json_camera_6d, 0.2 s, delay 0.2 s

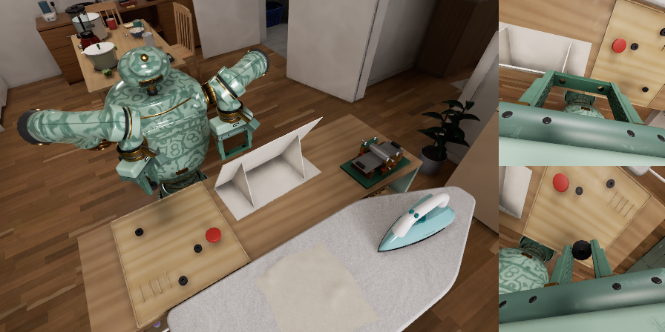R -264 52 752, 6 69 72, -26 71 -66, 27. L -41 -50 824, 6 69 72, -85 42 -33, 79. Base. Camera 889, -6 -69 -72
{"right": {"position": [-0.264, 0.052, 0.752], "rotation": [0.963, 0.149, -0.223, -0.261, 0.707, -0.657], "gripper": 0.027}, "left": {"position": [-0.041, -0.050, 0.824], "rotation": [0.526, 0.590, -0.612, -0.848, 0.417, -0.326], "gripper": 0.079}, "base": [0.000, 0.000, 0.000]}

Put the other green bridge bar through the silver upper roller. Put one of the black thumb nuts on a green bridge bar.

{"right": {"position": [-0.264, 0.052, 0.752], "rotation": [0.963, 0.149, -0.223, -0.262, 0.707, -0.657], "gripper": 0.000}, "left": {"position": [-0.041, -0.050, 0.825], "rotation": [0.526, 0.588, -0.614, -0.849, 0.411, -0.333], "gripper": 0.069}, "base": [0.003, 0.036, 0.000]}
